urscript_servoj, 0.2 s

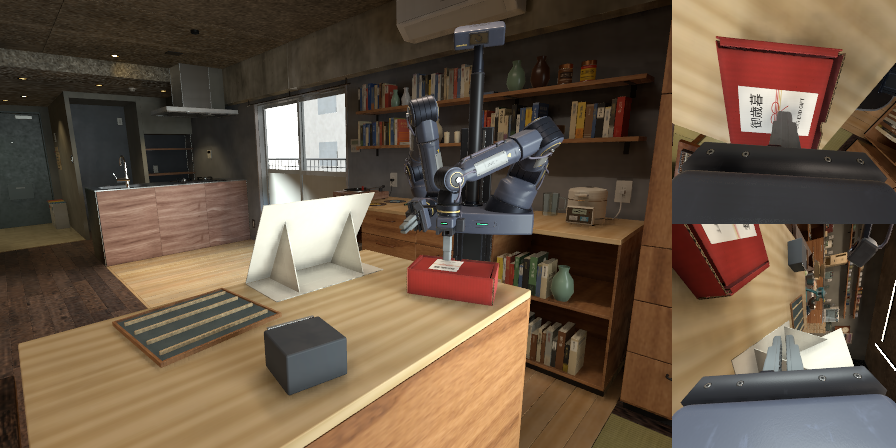R joints -26 60 -8 133 -136 82 88, 470 -158 950, 89 -31 -34, 31 -16 94, 6. L joints -3 72 36 66 -59 69 -40, 569 -4 898, 0 0 -100, -100 2 0, 0. Torso joints 579. Base. Camera 1657 163 1206, -88 -43 -19, -43 90 -2
servoj([-0.4578, 1.0543, -0.1322, 2.3274, -2.3802, 1.4397, 1.5312]) # right
rq_move(241) # right
servoj([-0.0473, 1.2579, 0.6219, 1.1511, -1.0228, 1.2049, -0.7037]) # left
rq_move(255) # left
set_torso([0.579])
set_base([0.000, 0.000, 0.0000])

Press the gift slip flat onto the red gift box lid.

rq_move(236) # right
servoj([-0.0350, 1.2077, 0.6126, 1.2803, -1.0267, 1.1586, -0.6321]) # left
set_base([0.000, 0.000, -0.0003])
